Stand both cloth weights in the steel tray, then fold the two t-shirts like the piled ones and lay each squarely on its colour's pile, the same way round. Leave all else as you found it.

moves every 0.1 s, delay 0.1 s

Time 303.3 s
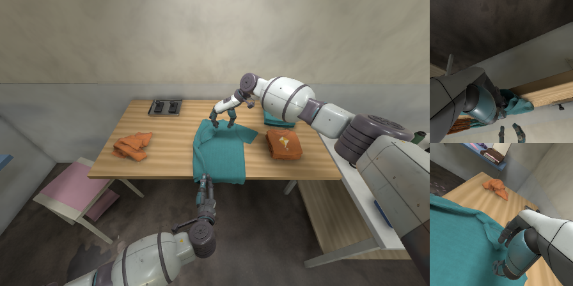C548 R509646412500600500401500512044t521526653i530590654m506590654e597579320 L487664343492470595476408469000t518451654i531441654m506437656e389644235 E500548

hold
hold
hold
R501500501
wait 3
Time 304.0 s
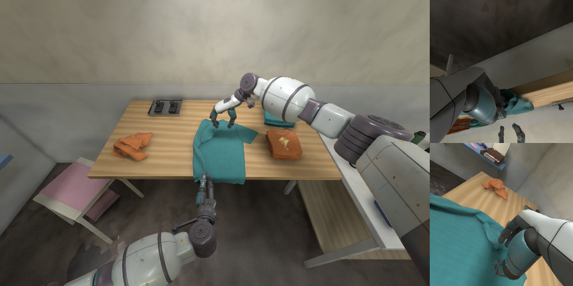C548 R509646412500600500401500513044t521526653i530590654m506590654e597579320 L487664343492470595476408469000t518451654i531441654m506437656e389644235 E500548

R494500498501502500500t500502500i500498500m500498500
R489500496501505500500t500504500m500499500
R483501494500509500500t500501500i500499500m500499500
R480502493500512501500t500502500i500498500m500499500
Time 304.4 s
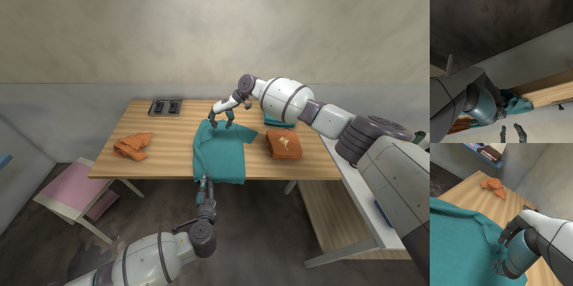C548 R506646411500600500402500518040t521528653i530589654m506589654e597579320 L487664343492470595476408469000t518451654i531441654m506437656e389644235 E500548

R478503492501513501500t500499500i500499500
R479504492501513501500e505498499
R479505492501514501500e503496501
R480507493501515501500
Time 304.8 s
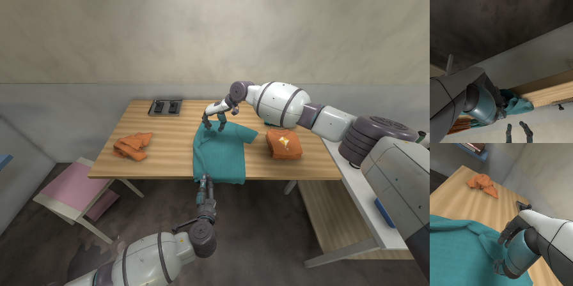C548 R496648408499600501407499537040t521528653i530588654m506588654e599579319 L487664342492470595476408469000t518451654i531441654m506437656e389644235 E500548

R481507494501516501500
R484508494501516501500
R487510495501516502500
R490511496501516502500
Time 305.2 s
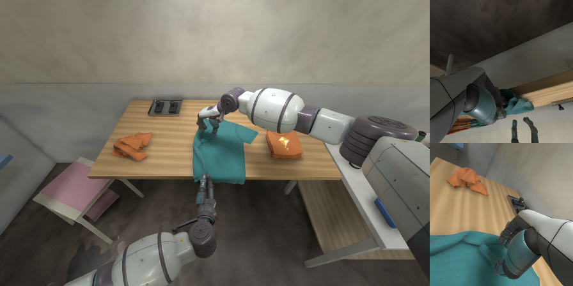C548 R489651405498600502418497558040t521527653i530588654m506588654e599579319 L487664342492470595476408469000t518451654i531441654m506437656e389644235 E500548

R493512497501515501500
R496513498501514501500
R498516499e498509497
R500516500500503500500e497506499
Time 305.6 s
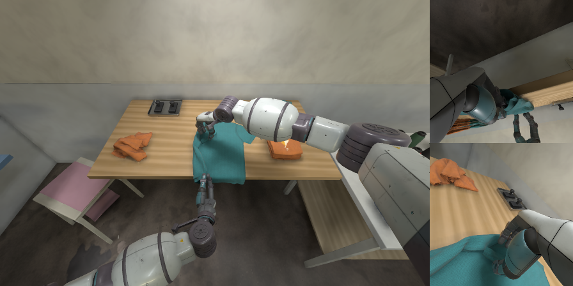C548 R486658404496600504433495574040t521527653i530588654m506588654e598584318 L487664342492470595476408469000t518451654i531441654m506437656e389644235 E500548

R501514500e497505499
R501512500
R500505500
hold
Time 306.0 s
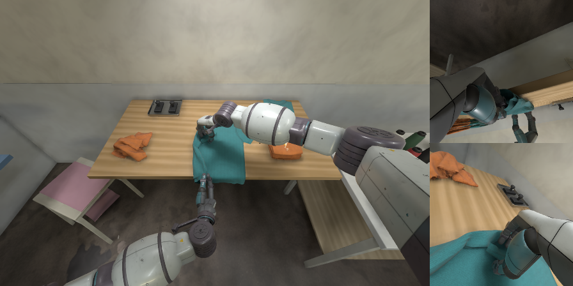C548 R486662404497600503433495575040t521527653i530588654m506588654e597586317 L487664342492470595476408469000t518451654i531441654m506437656e389644235 E500548

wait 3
Rt500503500i500497500m500496500
Rt500504500i500495500m500495500
Rt500504500m500495500
Rt500504500i500495500m500495500
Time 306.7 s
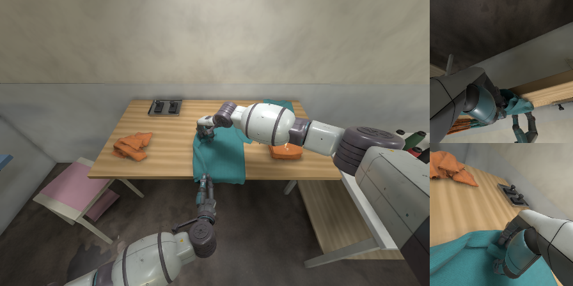C548 R486662404497600504433495574033t521530653i530584654m506584654e597586317 L487664342492470595476408469000t518451654i531441654m506437656e389644235 E500548

Rt500503500i500495500m500495500
Rt500503500i500495500m500495500
Rt500504500i500495500m500495500
Ri500495500m500495500
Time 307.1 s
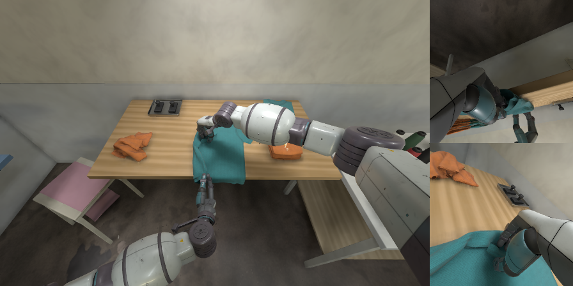C548 R486662404497600504433495574024t522534653i530578655m506578654e597586317 L487664342492470595476408469000t518451654i531441654m506437656e389644235 E500548

Rt500504500i500495500m500495500
Rt500504500i500495500m500495500
Rt500504500i500495500m500495500
Rt500504500i500495500m500495500
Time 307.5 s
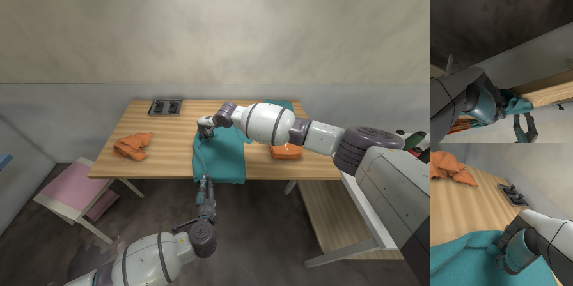C548 R486662404497600504433495574015t522538653i530573655m506573655e597586317 L487664342492470595476408469000t518451654i531441654m506437656e389644235 E500548

Rt500504500i500494500m500495500
Rt499504500i500494500m500495500
Rt499504500i500494500m500494500
Rt500505500i500493499m500494500
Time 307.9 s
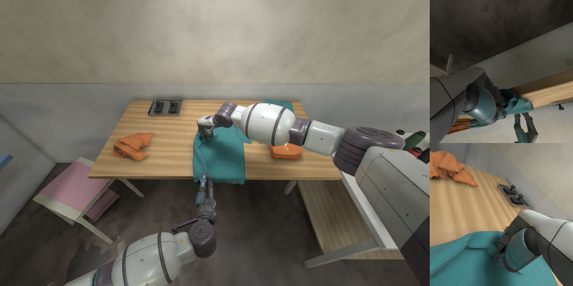C548 R486662404497600504433495574003t521543653i530566655m506566655e597586317 L487664343492470595476408469000t518451654i531441654m506437656e389644235 E500548

Rt500505500
Rt500506500
Rt500503499
Rt502514495i499489496m500495497
Rt503525491i499483493m501491495
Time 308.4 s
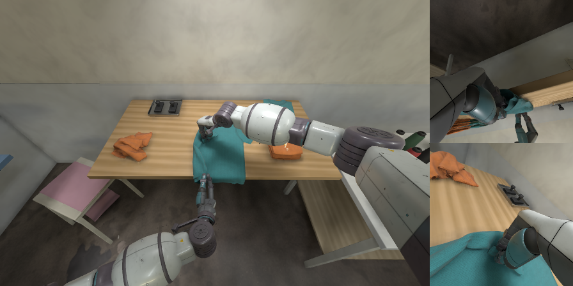C548 R486662404497600504433495574000t521544654i530563655m506562655e597586317 L487664343492470595476408469000t518451654i531441654m506437656e389644235 E500548

Rt504532488i499479491m501490495
hold
Rm500491495
hold
Ri501479491
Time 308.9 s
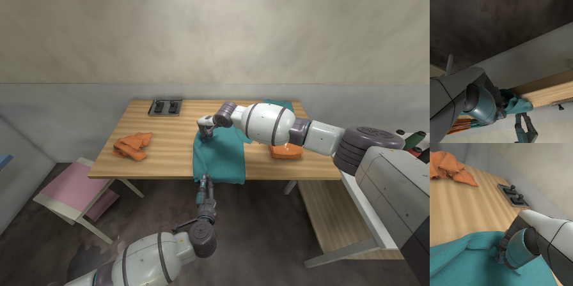C548 R486662404497600504433495574000t520545654i528562655m506560654e597586317 L487664343492470595476408469000t518451654i531441654m506437656e389644235 E500548

hold
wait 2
R501497501
R502494501
R503492501
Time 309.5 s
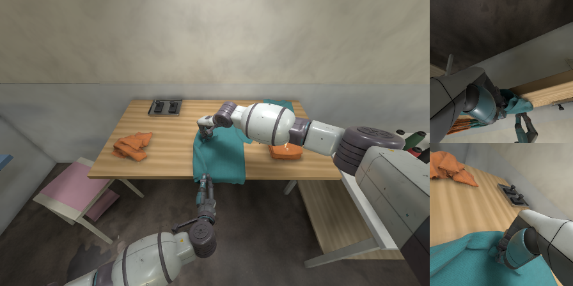C548 R486662404497600504433495574000t520545654i529562655m505559654e597586317 L487664342492470595476408469000t518451654i531441654m506437656e389644235 E500548

R502492500
R501495500
hold
hold
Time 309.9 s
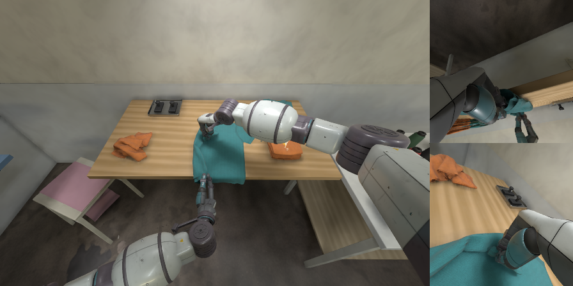C548 R487659404497600504433495574000t520545654i529562655m505559654e598584317 L487664343492470595476408469000t518451654i531441654m506437656e389644235 E500548

hold
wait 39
R502498501500498500500
R504496501500496500500 L500500499
R506494502500495500500 L500499498
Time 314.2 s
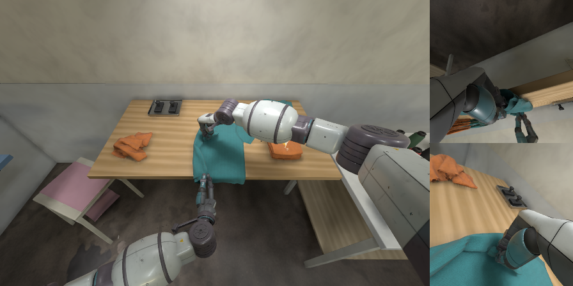C548 R488658405497600504432495573000t520545654i529562655m505559654e599584317 L487664342492470595476408469000t518451654i531441654m506437656e389644235 E500548

R507494502500493500500 L500499498
R509494503500492500500 L500499498
R510495503500491500500e506491501 L501500498
R511497503500491500500e505492501 L501500498
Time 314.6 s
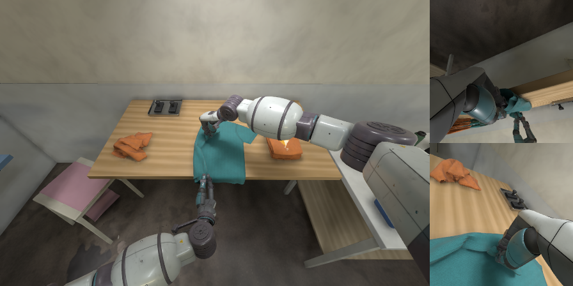C548 R491656405497600504424495565000t520545654i529562655m505559654e601580318 L487664342492470595476408469000t518451654i531441654m506437656e389644235 E500548

R511499504500491501500e504496500 L501499498
R510501504499492501500 L500500498
R510503503499492500500 L500500498
R509503503500493500500 L500500498
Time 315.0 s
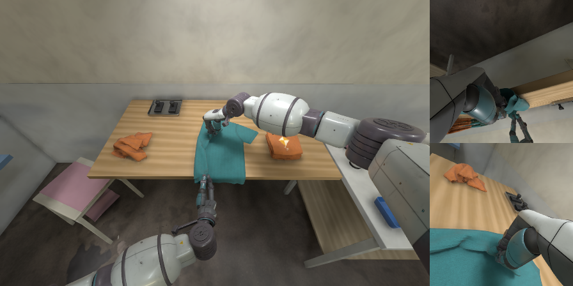C548 R495656407496600503417495555000t520546654i529562655m505559654e602580317 L487664341492470595476408469000t518451654i531441654m506437656e389644234 E500548

R508503502500494500500
R506503502500495500500 L500500499
R504503501500497500500
L500500499
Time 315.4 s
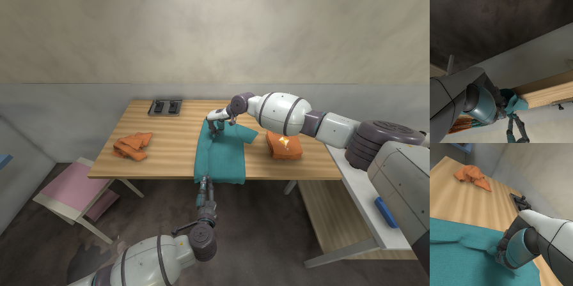C548 R499657408495600503412495547000t520546654i529562655m505559654e602581317 L487664340492470595476408469000t518451654i531441654m506437656e389644234 E500548

hold
hold
hold
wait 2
R499498501500502500500 L500499500
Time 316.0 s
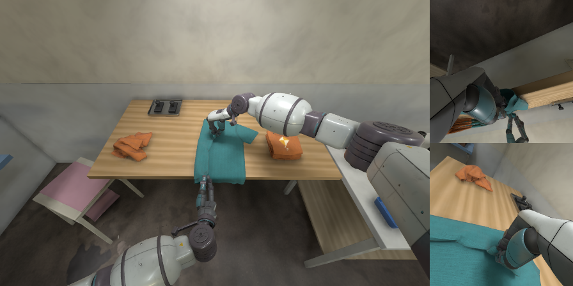C548 R499657408495600503412495547000t520546654i529562655m505559654e602581317 L487664340492470595476408469000t518451654i531441654m506437656e389644234 E500548

R498495502500505500500
R497492502500508500500 L499498500
R497491502500510500500 L498498500
R496490502500512500500e502489503 L498498500
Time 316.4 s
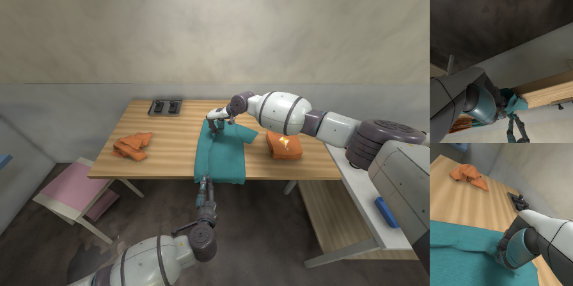C548 R498655409495600503416495553000t520546654i529562655m505559654e603580317 L487663340492470595476408469000t518451654i531441654m506437656e389644234 E500548

R495491503500513500500 L498498500
R494493504501514500500 L498498500
R494496503500514500500 L498498500
R494496503500514500500 L497498501
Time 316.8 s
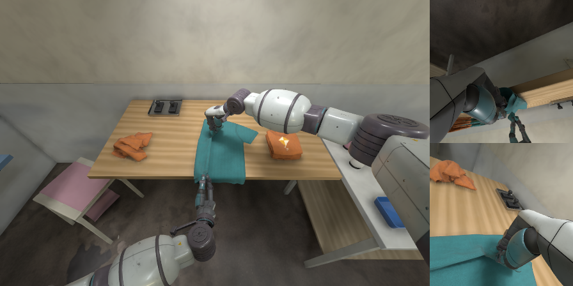C548 R496652410496600504427495569000t520546654i529562655m505559654e603577318 L486662340492470595476408469000t518451654i531441654m506437656e388644234 E500548

R494497503500513499500 L497498500
R494499502501512499500 L498499500
R494498501501511500500 L498499500
R496500501500508500500 L498499500
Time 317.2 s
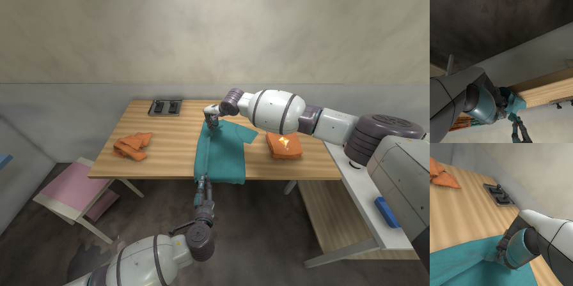C548 R493650411497600504444495583000t520546654i529562655m505559654e600578319 L485662340492470595476408469000t518451654i531441654m506437656e387643234 E500548

R498500502500506500500e496499502 L499499500
R499500501
hold
hold
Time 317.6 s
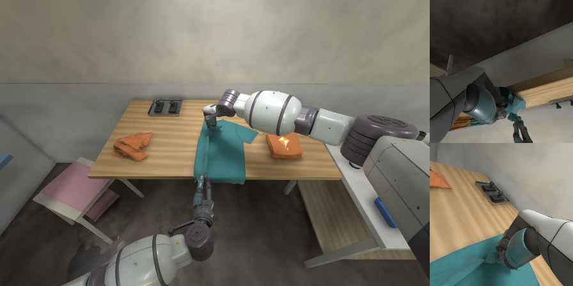C548 R492650412497600505450495586000t520546654i529562655m505559654e599578319 L485661340492470595476408469000t518451654i531441654m506437656e387643234 E500548

hold
hold
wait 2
R498498500500501500500 L499498500500500496500
R497496501 L498496500500500492500
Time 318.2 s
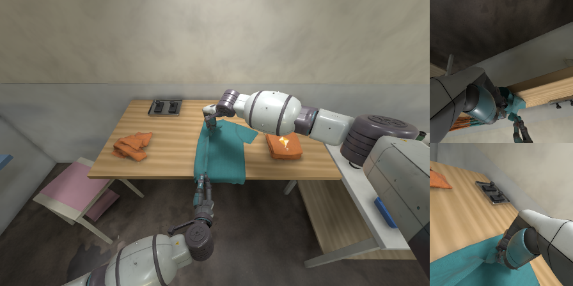C548 R492650412497600505450495587000t520546654i529562655m505559654e599578319 L485661340491470595473409469000t518451654i531441654m506437656e386643233 E500548

R495495501500502500500 L496494500499500489500
R495494501 L495493501499501486500e489494498
R494493501500502499500 L495493501499501485500e488493497
R494493502500502500500 L495494501499501485500e489494494
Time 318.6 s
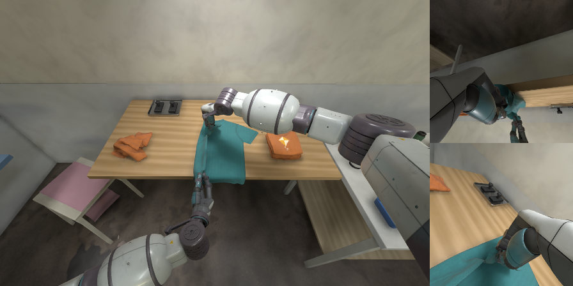C548 R490648412497600505452495588000t520546654i529562655m505559654e598578320 L483659340487473595458414470000t519452654i531440654m506437655e384641232 E500548

R493494501500502500500 L495494500499501485500e491495493
R494495501500503500500 L495494500500501485500e490495492
R493494502500503500500 L495494501500500484500
R494494502500502500500 L495495501499500484500
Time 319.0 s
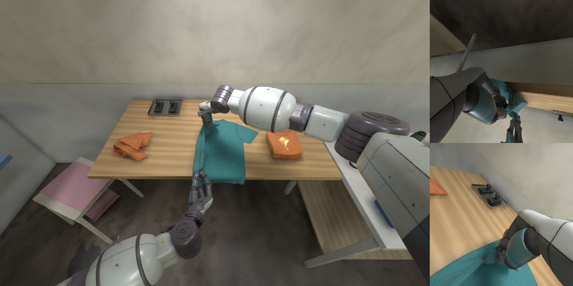C548 R487645412497600505456495590000t520546654i529562655m505559654e596577321 L481656340482478596439426471000t519452654i531440654m506437655e379639229 E500548

R494496501500502500500 L495497500499501485500
R494496501500502500500 L495496501500501485500
R493497502500503500500 L495496501500500485500
R494497502500503500500 L495497500500500485500
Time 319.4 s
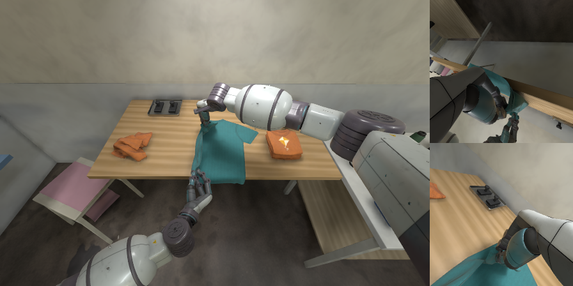C548 R484643413497600504459495591000t520546654i529562655m505559654e592577323 L478654341477484596422444472000t519452654i531440654m506437656e377637223 E500548

R494497501501503499500 L495497500500500485500
R493497501501503499500 L495497500500501485500
R493498501500503500500 L495497501501501485500e498499486
R494498502500503500500 L494497501501500485500e500500485
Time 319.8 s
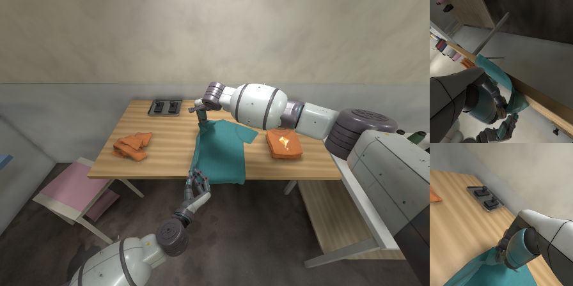C548 R481642414498600505463495593000t520546654i529562655m505559654e589577324 L476653341475490596411463473000t519452654i531440654m506437656e376637217 E500548

R493498502500503500500 L494498500500500485500
R492498501500503500500 L495498500500500485500
R492499501500504500500 L494499500500500485500
R492500501500504500500 L493499500500500485500
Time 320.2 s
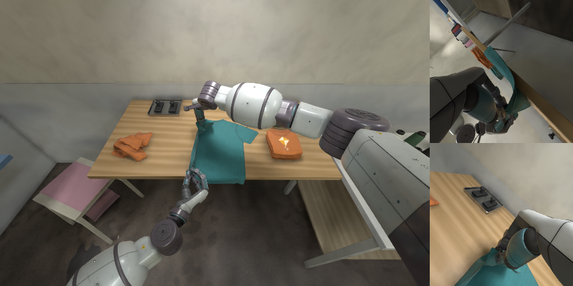C548 R478641414498600505468495595000t520546654i529562655m505559654e585577325 L473653341473496596405485473000t519452654i531440654m506437656e377638209 E500548

R491501501500505500500 L493500500501500485500
R489503501500505500500 L494501500501500485500e514507476
R489505501501505500500 L494503500500500486500e512506479
R491505501501505499500 L494502500500500488500e512505482
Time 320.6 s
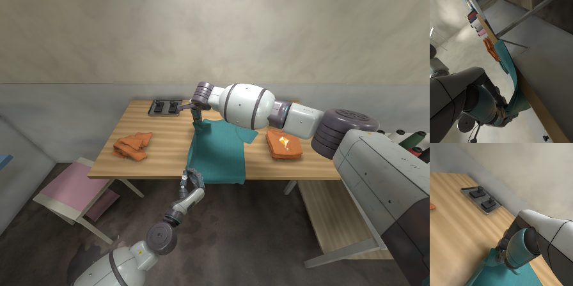C548 R474642415498600505475495597000t520546654i529562655m505559654e580579326 L471653341473502596404506473000t519452654i531440654m506437656e382641199 E500548

R493506500500504499500 L495502500500500491500e510504486
R495504501500503500500 L496501500500500493500e507502491
R498503500 Le504501495
L500501500
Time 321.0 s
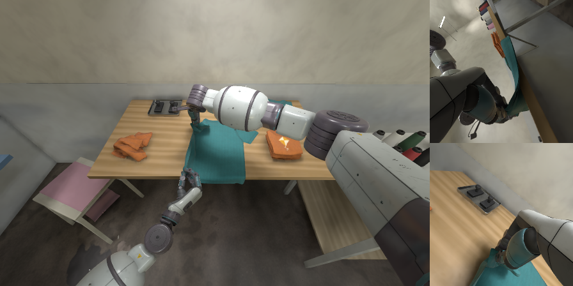C548 R472644415499600505479495598000t520546654i529562655m505559654e577580326 L469654341473505596405516473000t519452654i531440654m506437656e385642195 E500548

hold
L500500500
hold
hold
L500499500
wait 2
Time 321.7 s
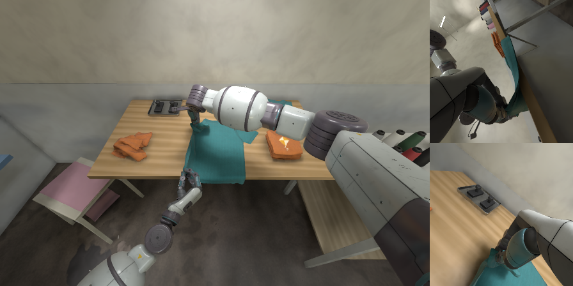C548 R472644415499600505479495598000t520546654i529562655m505559654e577580326 L469654341473505596405516473000t519452654i531440654m506437656e385642195 E500548

hold
R500502500500499500500 L500501500500500503500
R500505500 L501503500500500507500
R501507500500498500500e502500500 L502505500500500511500
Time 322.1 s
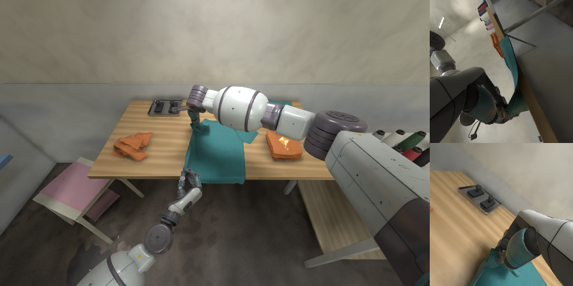C548 R472645415499600505479495598000t520546654i529562655m505559654e577580326 L469654341473503596404511473000t519452654i531440654m506437656e385641196 E500548

R502508500500497500500e503499500 L502506500500500514500
R503508500500497500500 L502506500500500515500
R503508499500497500500 L503505500500500515500
R504507499500496501500 L504505500500500516500
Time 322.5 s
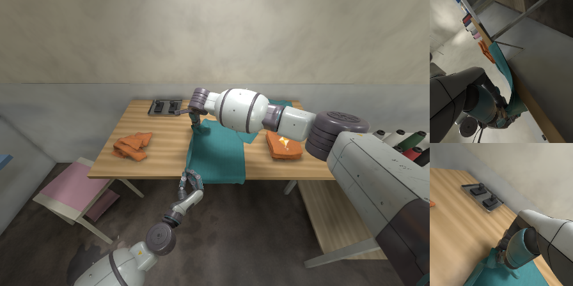C548 R473649415499600505474495596000t520546654i529562655m505559654e578581325 L470657341473497596404490473000t519451654i531440654m506437656e380639202 E500548

R505505500500496501500 L504504500500500516500
R507504500500496500500 L505504500500500515500
R507504499500495500500 L505504500499500515500
R508504498500494500500 L505503500499500515500
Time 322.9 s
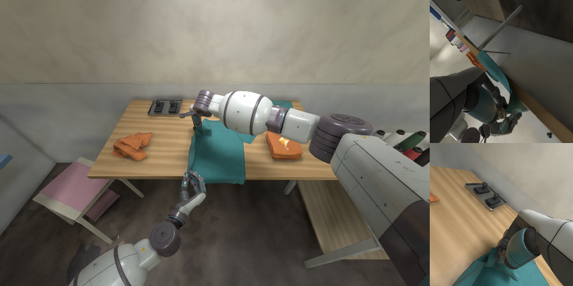C548 R475651415499600505469495595000t520546654i529562655m505559654e581581325 L472658341474491596408471472000t519451654i531440654m506437656e377638208 E500548

R509504498500495500500 L506503499500500515500
R510504499500495500500 L507503499500500515500
R510504498499495501500 L507502500500500515500
R510504498499495501500 L506502500500500515500
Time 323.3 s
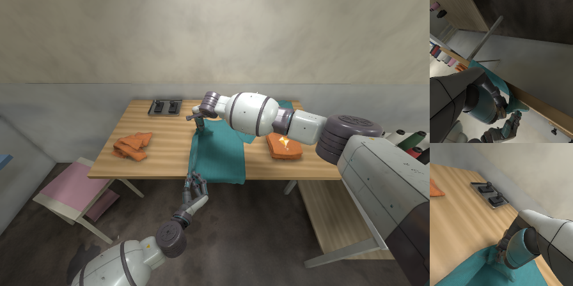C548 R479652414498600505460495592000t520546654i529562655m505559654e586582323 L475659341477485596419448472000t519451654i531440654m506437656e376638218 E500548

R511504498500495500500 L506503499499500515500
R510504498500494500500 L507503499500500515500
R510504498500494500500 L507503500500500515500e505502515
R510505498500494500500 L506503500500499516500e506502515
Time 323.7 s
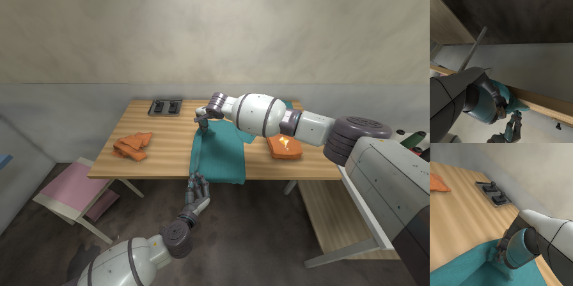C548 R484654413498600505452495588000t520546654i529562655m505559654e591581322 L478660341482480596433431473000t519451654i531441654m506437656e378638224 E500548

R510506499500494500500 L505503500500499516500e507503513
R510506498500494500500 L506504499500500515500
R511506498499494500500e510496498 L506505499499500515500
R511505498500494501500e509495499 L507504500500500515500
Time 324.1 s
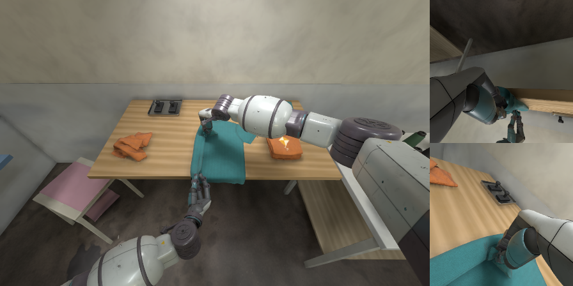C548 R487657412497600505446495584000t520546654i529562655m505559654e594581320 L480662340486476596449419472000t518451654i531441654m506437656e380639227 E500548

R510506498500494501500e509497497 L506504500500499515500
R510506498500494500500e507500497 L505504499500499513500
R509505499500495500500e506500498 L505503499500500511500
R507504499499497500500 L504503499500500509500
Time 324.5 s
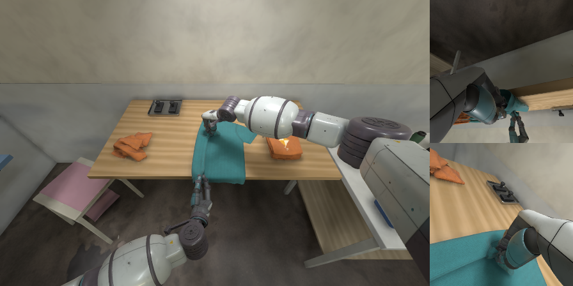C548 R492659411497600505438494579000t520546654i529562655m505559653e598580319 L483663340491474596467410472000t518451654i531441654m506437656e384641231 E500548

R504503499499498500500 L503502500500500507500
R502501499500498500500
R501501499
hold
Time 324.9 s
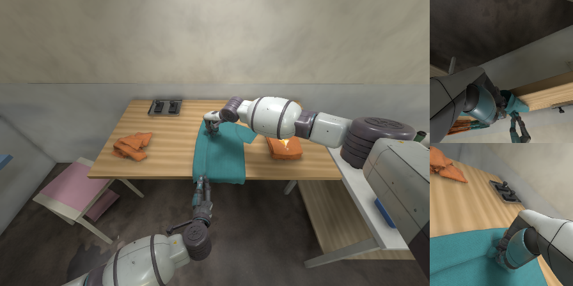C548 R494660411496600504436495576000t520546654i529562655m505559654e599580319 L484664340493473596475407472000t518451654i531441654m506436656e386642233 E500548

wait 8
R500502500m502493496 L500501500i497517492
R500503500t504522492i500488495m501499498 L500502500t505478491i498509495m501506495
Rt502505497i501504500m501511500 Lt504496497i499494500m500493498
Rt501491499i501516501m500520502 Lt503511500i499482501m500485499
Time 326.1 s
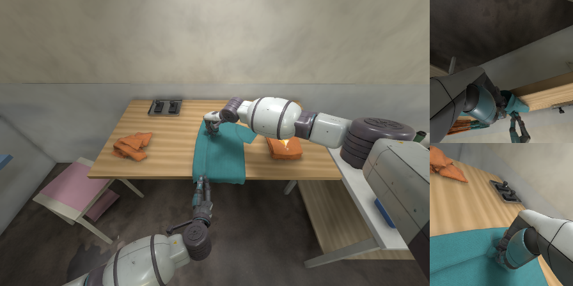C548 R494661411496600504436495576000t520546654i529562654m506559654e599580319 L484664340493473596475407472000t518451653i531440654m506436655e386642233 E500548

Rt502489499i500520501m501516500 Lt503515501i499482502m500486500
Rt502487500i500520499m500513500 Lt503516501i499483500m500489500
Rt500494501i500510499m500506500 Lt500507500i499493499m500496500
Rt500499501i500502500 Lt500501500i500499499
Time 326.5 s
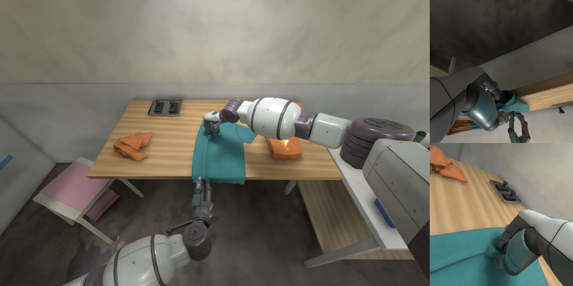C548 R494661411496600504436495576026t522534653i530582655m506579654e599580319 L484664340493473596475407472025t522465653i530419655m506419654e386642233 E500548

hold
Rt500501500
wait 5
L500501500
hold
hold
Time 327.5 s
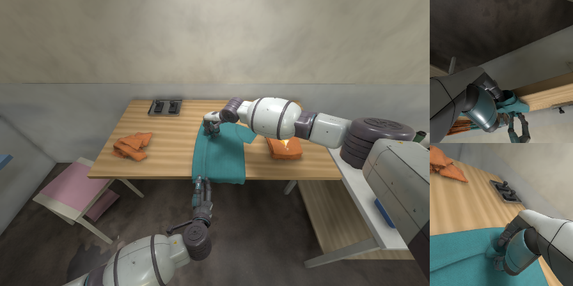C548 R494661411496600504436495576026t521535653i530581655m506581654e599580319 L484664340493473596475407472025t521464653i530420654m506419654e386642232 E500548

hold
R500496500 L500500493
R500490500 L500500486
R500484500 L500500479
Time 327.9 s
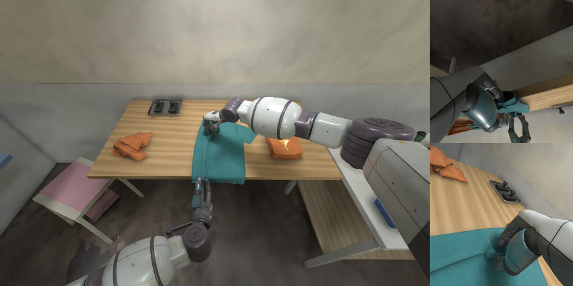C548 R493659411496600504436495576026t521535653i530581655m506581654e600579319 L484665337493473596475407472025t521464653i530420654m506419654e385642230 E500548

R500482500 L500499475
R501483500500495500500 L500499477500499497500
R502485500499490499500 L499500481500499493500
R504489501499487499500 L499498486500500491500
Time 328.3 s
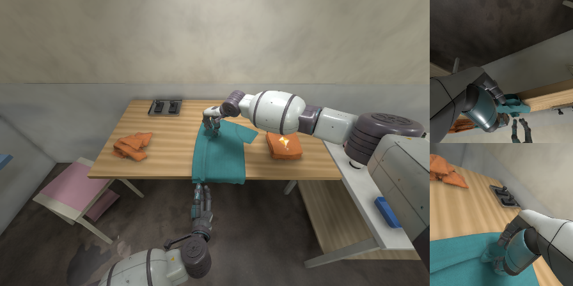C548 R494652411497600504432495573026t521535653i530581655m506581654e601577319 L484664329492474596472408473025t521464653i530420654m506419654e384642226 E500548

R505491501499485499500e499490503 L498497489500500489500
R508493501499484499500e499493503 L497495491500500488500
R509492502499483499500 L496494492500500488500
R512495502498483499500 L495493493500500488500e488493494
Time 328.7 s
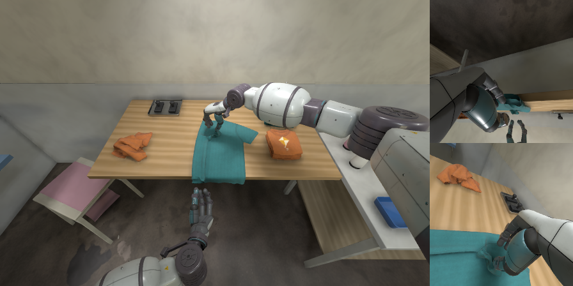C548 R497649411498600503417497556026t521535653i530581655m506581654e601573320 L483663324487476596457414473025t521464653i530420654m506419654e381641220 E500548

R513494502499483499500 L494491495501500488500
R513496502499485499500 L494492496501500490500
R512499501499487499500 L495493497500500492500
R510499501499490499500 L496493499500501493500
